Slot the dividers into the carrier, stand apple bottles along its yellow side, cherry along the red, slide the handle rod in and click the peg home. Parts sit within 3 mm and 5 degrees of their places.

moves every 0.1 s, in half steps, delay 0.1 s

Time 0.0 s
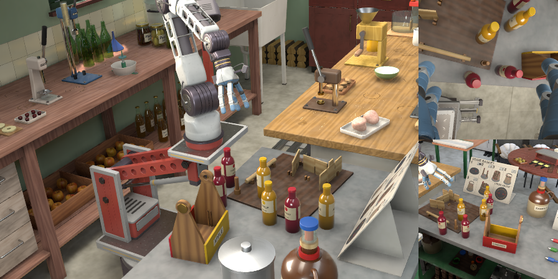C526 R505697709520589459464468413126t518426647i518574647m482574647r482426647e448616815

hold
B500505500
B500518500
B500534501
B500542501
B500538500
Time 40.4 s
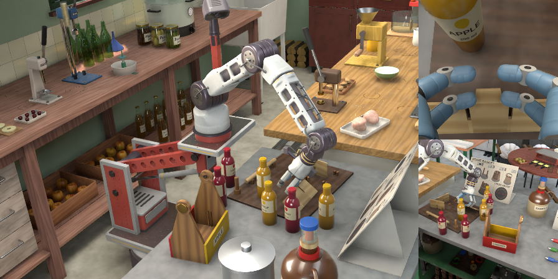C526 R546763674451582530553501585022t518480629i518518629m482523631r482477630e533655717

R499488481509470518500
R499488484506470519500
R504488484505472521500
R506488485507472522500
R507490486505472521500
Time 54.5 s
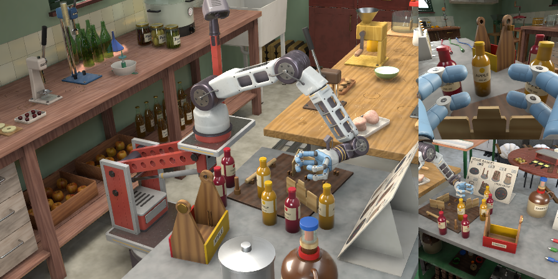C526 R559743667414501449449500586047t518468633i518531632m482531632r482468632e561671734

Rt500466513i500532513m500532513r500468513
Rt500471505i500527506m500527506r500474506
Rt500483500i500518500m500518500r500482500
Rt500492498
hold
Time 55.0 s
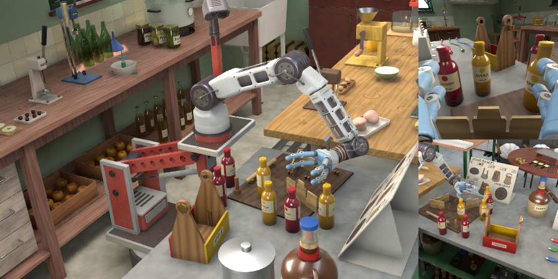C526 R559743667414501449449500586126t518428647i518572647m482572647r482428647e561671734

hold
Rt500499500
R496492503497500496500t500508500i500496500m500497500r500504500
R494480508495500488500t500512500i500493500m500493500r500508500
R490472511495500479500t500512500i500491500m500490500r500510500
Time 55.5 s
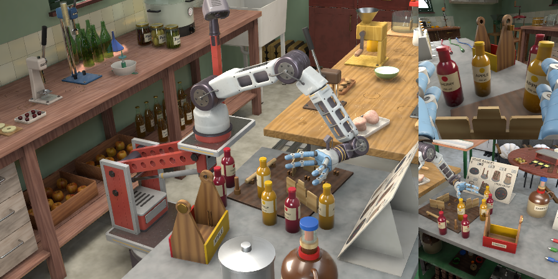C526 R559743667414502449449501586126t518428647i518573647m482573647r482427646e561670735

R491474509493500474500t500508500i500490500m500490500r500510500
R494476508492502473500t500506500i500490500m500490500r500510500
R495478506492502473500t500504500i500489500m500490500r500511500
R495478506493504471500t500504500i500489500m500489500r500511500
R495478504493504471500t500505500i500489500m500489500r500511500
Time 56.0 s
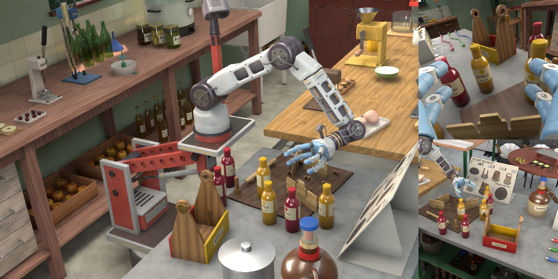C526 R556736669416519449453520586095t518444647i518555647m482555647r482445647e554654739

R496478503493504471500t500506500i500489500m500489500r500511500
R496480503493506471500t500507500i500489500m500489500r500511500
R496480503493506471500t500508500i500489500m500489500r500511500
R499480502493506471500t500508500i500489500m500489500r500511500
R500480500493508469500t500509500i500488500m500489500r500512500
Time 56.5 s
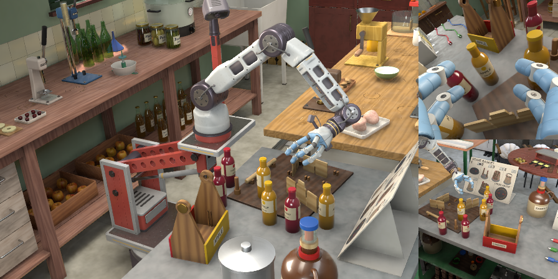C526 R556731670422538451465538586067t518455647i518538647m482538647r482462647e546643743

R501482498494508472500t500508500i500488500m500488500r500512500
R502480496494508472500t500509500i500488500m500488500r500512500
R503478495494510472500t500510500i500489500m500488500r500512500
R506476489494510472500t500511500i500494500m500494500r500505500
R510478485494510472500t500511500i500494500m500494500r500505500
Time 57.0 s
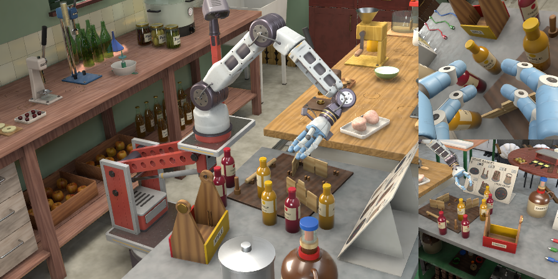C526 R556727670429553454482549585039t518468647i518522647m482522647r482478647e540636745

R514478482497512471500t500511500r500504500
R517478475497512471500t500501499i500497499m500497499r500502499
R522488466496512473500t500504498i500492497m500491497r500508497
R525502461496512473500t500502500i500499500m500499500r500501500
R524516463498514474500t500503501
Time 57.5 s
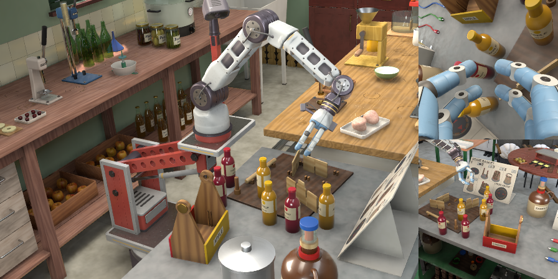C526 R561722663441570459507554584017t518480646i518513645m482513645r482486645e534634743

R518522474498514474500t500503501i500503501
R510526481498514474500t500502499i500497499m500497499r500503499
R507524488499514472500t500502500i500501500m500501500r500499500
R503526490501516473500
R501522494501516473500r500498501
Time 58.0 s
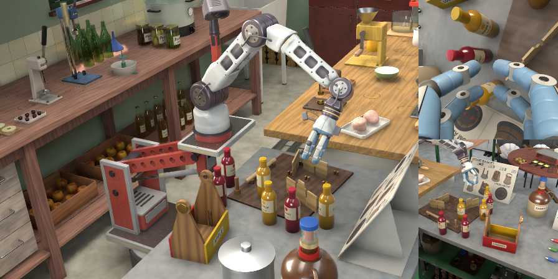C526 R565729657455582465532551580015t518484646i518514646m482514646r482485646e532635738

R500522496500516475500
R497518496501516476500
R498520499502516474500
R496518500502518474500
R497518501504518475500
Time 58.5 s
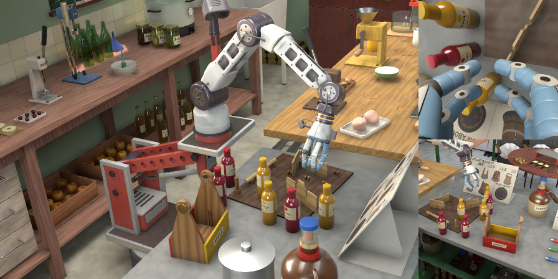C526 R566735656471591472555540573016t518484647i518516646m482516647r482484647e527633737

R495520502506518476500
R495520502506518476500
R495520502506518476500
R495520502505518478500
R494522503507518479500
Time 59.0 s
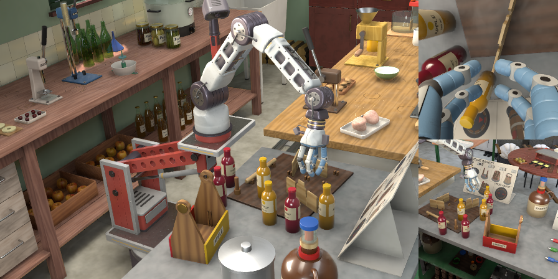C526 R565740657488597480574522564016t518484647i518516646m482516647r482484647e522631735

R493526505508518477500
R493528505507518479500
R490530506508516481500
R492534507507512486500
R493526505505508491500
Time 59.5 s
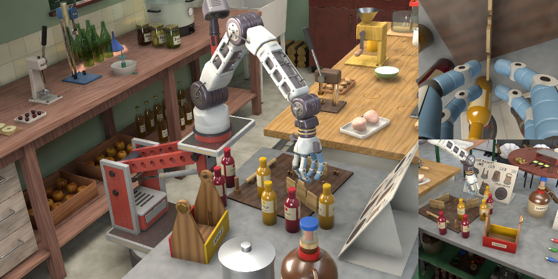C526 R563747659502599486585505552016t518484647i518516646m482516647r482484647e518631733

hold
hold
R500500500
hold
R500510500
R498528499
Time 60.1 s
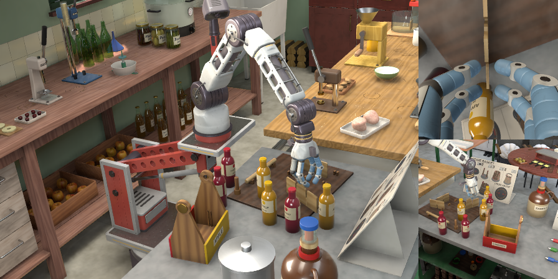C526 R563750659506599488587501549016t518484647i518516646m482516647r482484647e518632731

R498542499
R498542499
R500538500501502498500t500504500i500497500m500497500r500504500
R500528500t500505500i500496500m500495500r500505500
R498518499500500500500t500505500i500495500m500495500r500505500
